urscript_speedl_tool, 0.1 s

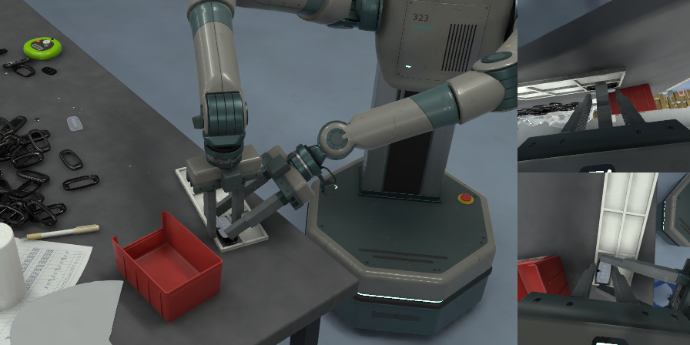R -37 989 1078, 0 100 0, 92 0 40, 39. L -34 973 1078, -80 50 -34, 40 0 -92, 57. Camera 1010, 2 62 78, 100 -3 0

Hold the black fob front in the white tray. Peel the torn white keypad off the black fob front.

speedl(in_tool([-0.009, 0.001, -0.011, 0.00, 0.00, 0.00]), a=5) # right
rq_move(177) # right
speedl(in_tool([0.000, 0.001, 0.004, 0.00, 0.00, 0.00]), a=5) # left
rq_move(148) # left
